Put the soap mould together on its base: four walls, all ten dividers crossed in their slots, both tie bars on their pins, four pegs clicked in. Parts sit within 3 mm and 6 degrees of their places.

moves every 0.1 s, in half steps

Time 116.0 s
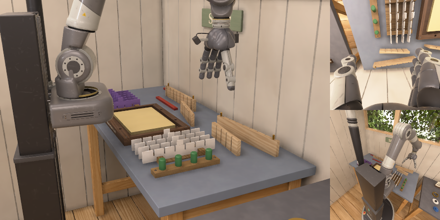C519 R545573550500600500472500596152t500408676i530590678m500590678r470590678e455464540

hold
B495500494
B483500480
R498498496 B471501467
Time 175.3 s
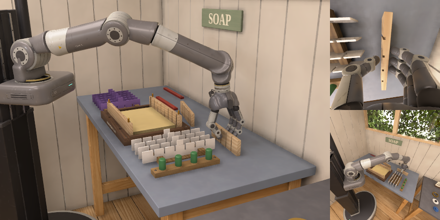C519 R556633571511599504594489531024t500475676i530522678m500522678r470522679e456531572

Rt500506500i500494500m500494500r500494500
Rt500506500i500494500m500494500r500494500
Rt500506500i500494500m500494500r500494500
Rt500506500i500494500m500494500r500494500
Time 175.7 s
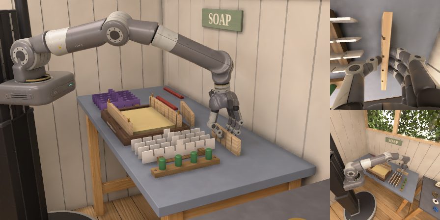C519 R556633571511599504594489531013t500480677i530516679m500516679r470516679e456531572

Rt500504498i500498499m500498499r500498499
Rt500510496i500496498m500496498r500495498
Rt500515493i500494496m500494496r500493496
Rt500516493i500492497m500492497r500492497
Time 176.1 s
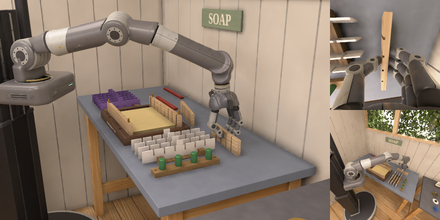C519 R556633571510599504594489531011t500481676i530515678m500515678r470515678e456531572

R500494500t500516493i500491497r500491496
R500484500m500492497r500491497
R494464506500496500500
R484442516500492500500
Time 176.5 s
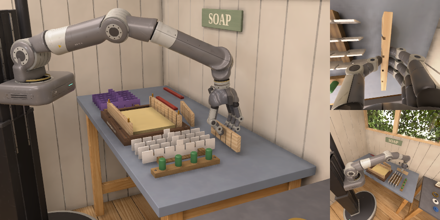C519 R555628572510599504594489533011t500481676i530515678m500515678r470515678e455528572

R468422530500486500500
R451408543500478500500
R439408557500472500500e449402496
R427422569499466502500
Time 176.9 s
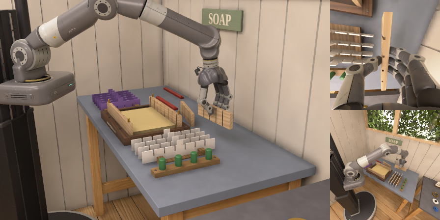C519 R544609583511599505586488550011t500481676i530515678m500515678r470515678e446508571

R419444575501462503500
R418468580501462503500
R418486577501462503500
R418496577501460503500
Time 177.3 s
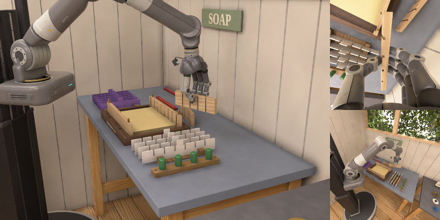C519 R526603600509599508568488573011t500481676i530515678m500515678r470515678e434492573

R418498577501460503500
R418498577501462503500
R419498578501462503500
R419500578501462503500
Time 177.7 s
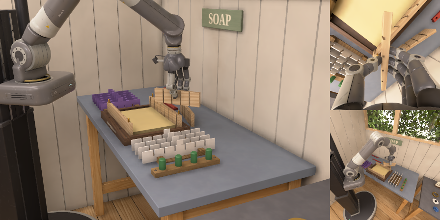C519 R509603615506599509546489588011t500481676i530515678m500515678r470515678e427484576

R418500577502462501500
R418498577502462501500e478478510
R419498575499462502500e483482513
R421500574499462502500
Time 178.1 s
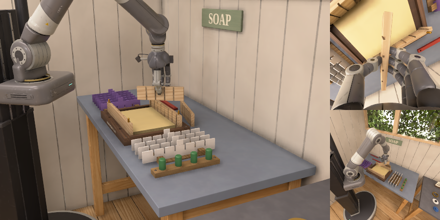C519 R489603634502599510515490598011t500481676i530515678m500515678r470515678e422479580

R419500578502462501500
R419498578502462501500
R419498575502462501500
R420500576499462502500
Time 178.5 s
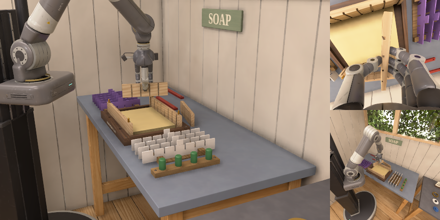C519 R473603650499599511489489599011t500481676i530515678m500515678r470515678e418475585

R425498572499464502500
R432500564502468501500
R445508551502476501500
R460522537502482501500
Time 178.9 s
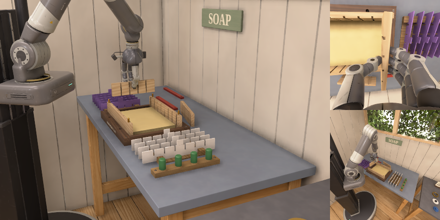C519 R458604664497599510466489593011t500481676i530515678m500515678r470515678e418475591

R477530524502488501500
R489528510
R496520502
R498508499500500500500
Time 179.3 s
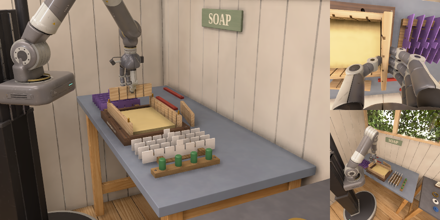C519 R454610667495599510461489591011t500481676i530515678m500515678r470515678e422477593

hold
hold
hold
R500502500
R502506501497500501500
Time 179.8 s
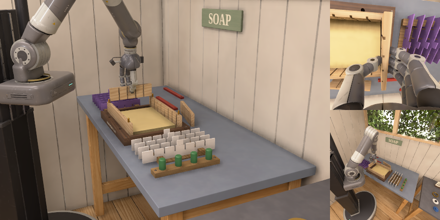C519 R454610667496599510461489591011t500481676i530515678m500515678r470515678e422478594

R500508500
R500508500
R501508498
R501508498
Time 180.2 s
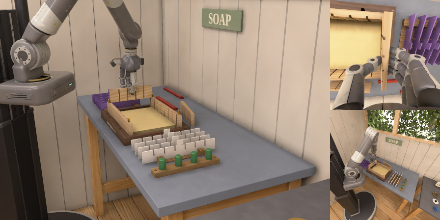C519 R455612667495599509461490591011t500481676i530515678m500515678r470515678e424479595

R500508500
R500506500
hold
hold
hold
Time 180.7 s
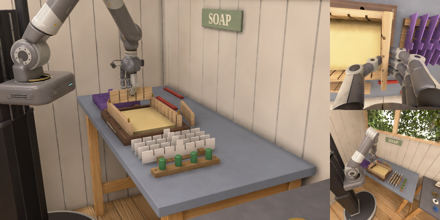C519 R455614667495599509461490591011t500481676i530515678m500515678r470515678e425479595

R497508501
R496522500
R498534499501498498500
R500540500
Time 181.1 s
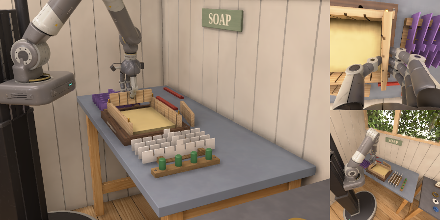C519 R454619667496599509460490591011t500481676i530515678m500515678r470515678e427481596

R498542499500500500500
R498540499
R500530500
R500518500
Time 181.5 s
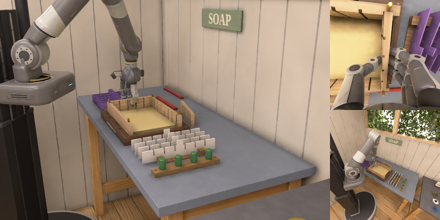C519 R454627667495599509460490591011t500481676i530515678m500515678r470515678e432485599

hold
hold
Rt500512495i500493497m500494498r500493497
Rt500504498i500498499m500498499r500498499
R500496500t500499500i500501500m500501500r500501500
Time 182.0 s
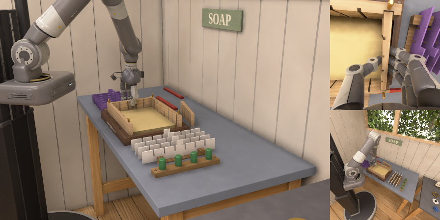C519 R454628667496599509460490591011t500481676i530515678m500515678r470515678e432486600

R500494500t500498500i500502500m500502500r500502500
R500484500t500497500i500503500m500503500r500503500
R501472498500502500500t500496500i500504500m500504500r500504500
R509454496500508500500t500493500i500508500m500507500r500508500
